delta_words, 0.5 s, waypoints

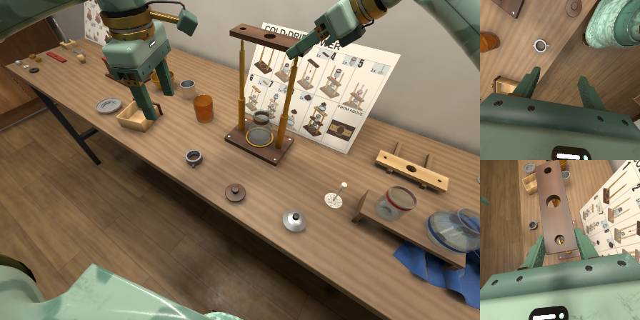R 125 200 469, -58 71 40, 57 0 82, 52. L -157 252 353, 3 100 -2, -19 -1 -98, 69. Base. Camera 1330, 0 78 63, 100 0 0

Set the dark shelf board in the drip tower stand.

R left 2 down 32 away 1 tipaway 0 close 10 L right 0 B500500500
